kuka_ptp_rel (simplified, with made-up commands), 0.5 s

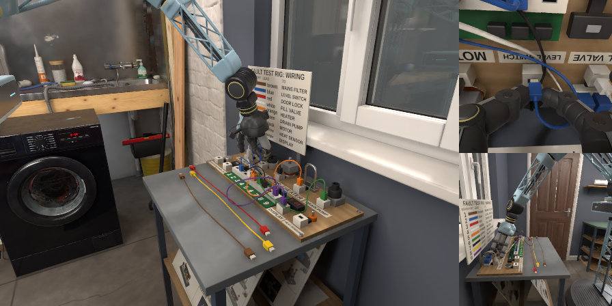R joints -27 64 -30 91 -102 -26 34, 868 100 72, 34 8 -94, -4 100 7, 9, tips 0 -17 175, 30 95 176, 0 15 178, -30 95 176. Torso joints 650. Base. Camera 354 -707 447, 40 84 -36, 90 -44 -2

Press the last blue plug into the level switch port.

PTP_REL {A1 0.67, A2 1.27, A3 0.64, A4 -0.94, A5 0.88, A6 0.42, A7 -0.85}
GRIP(0.0)
